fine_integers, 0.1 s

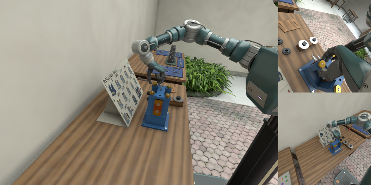R 513 -187 988, 0 1 -100, -93 -36 0, 35, tips 15 22 124, 24 72 125, 6 71 125, -10 41 65, -22 40 59. Base. Camera 534 618 1362, 7 -87 -49, -99 -12 8
51332,-18732,98823,-25838,17696,111,3454,1503,2200,12403,2354,7169,12505,643,7141,12498,-967,4096,6520,-2169,3962,5918,0,0,0

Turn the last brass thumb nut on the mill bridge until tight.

51264,-18782,98864,-29444,10786,35,3454,1481,2206,12403,2356,7161,12507,640,7133,12501,-967,3992,6585,-2066,3861,5999,16,-8,-1
